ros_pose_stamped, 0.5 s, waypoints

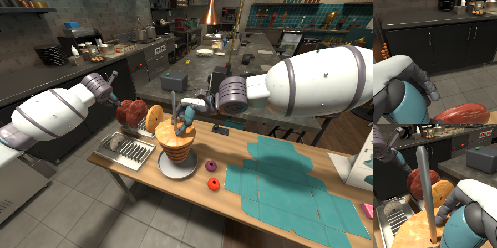R 611 89 265, -25 52 -82, 91 42 0, 29, tips 21 23 153, 22 92 155, 9 54 93. L 834 493 206, 49 -13 -86, -26 -97 -1, 36, tips 21 -30 153, 29 -87 155, 6 -87 155. Base. Head 6 41. Camera 222 8 623, 75 8 -66, 10 -99 0
right_pose: {position: {x: 0.6110, y: 0.0888, z: 0.2654}, orientation: {x: -0.512, y: -0.805, z: -0.161, w: 0.255}}
right_gripper: {position: 0.0291}
right_thumb: {thumb_x: 0.0206, thumb_y: 0.0234, thumb_z: 0.1532}
right_index: {index_x: 0.0217, index_y: 0.0916, index_z: 0.1548}
right_middle: {middle_x: 0.0087, middle_y: 0.0540, middle_z: 0.0927}
left_pose: {position: {x: 0.8341, y: 0.4928, z: 0.2058}, orientation: {x: 0.957, y: -0.127, z: 0.258, w: 0.031}}
left_gripper: {position: 0.0362}
left_thumb: {thumb_x: 0.0215, thumb_y: -0.0300, thumb_z: 0.1528}
left_index: {index_x: 0.0294, index_y: -0.0866, index_z: 0.1546}
left_middle: {middle_x: 0.0058, middle_y: -0.0866, middle_z: 0.1546}
base: {forward: 0.0000, left: 0.0000, turn_left: 0.000}
head: {pan: 0.101, tilt: 0.720}

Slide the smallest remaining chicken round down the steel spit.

right_pose: {position: {x: 0.6211, y: 0.0673, z: 0.2950}, orientation: {x: -0.512, y: -0.805, z: -0.161, w: 0.255}}
right_gripper: {position: 0.0298}
right_thumb: {thumb_x: 0.0211, thumb_y: 0.0227, thumb_z: 0.1532}
right_index: {index_x: 0.0209, index_y: 0.0930, index_z: 0.1548}
right_middle: {middle_x: 0.0086, middle_y: 0.0537, middle_z: 0.0923}
left_pose: {position: {x: 0.8478, y: 0.4888, z: 0.1802}, orientation: {x: 0.957, y: -0.127, z: 0.259, w: 0.032}}
left_gripper: {position: 0.0363}
left_thumb: {thumb_x: 0.0214, thumb_y: -0.0304, thumb_z: 0.1531}
left_index: {index_x: 0.0294, index_y: -0.0868, index_z: 0.1546}
left_middle: {middle_x: 0.0058, middle_y: -0.0860, middle_z: 0.1542}
base: {forward: -0.0001, left: 0.0002, turn_left: 0.000}
head: {pan: 0.103, tilt: 0.720}
